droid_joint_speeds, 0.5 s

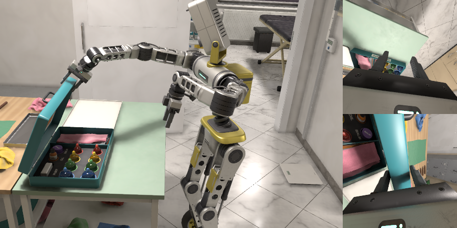R joints 101 16 -100 41 -105 62 -46, 738 -210 324, 64 -15 -75, 73 -17 66, 53. L joints 110 54 -97 137 -89 84 -106, 342 161 263, 26 -4 -97, 16 99 0, 60. Torso joints 472. Base. Camera 783 1448 955, -30 -85 -43, -95 32 5

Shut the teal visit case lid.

[0.00, -0.01, 0.00, -0.01, 0.00, 0.00, 0.00, 0.51, 0.00, 0.01, 0.00, 0.00, 0.00, 0.00, 0.00, 0.45, 0.000, 0.000, 0.000, 0.000]
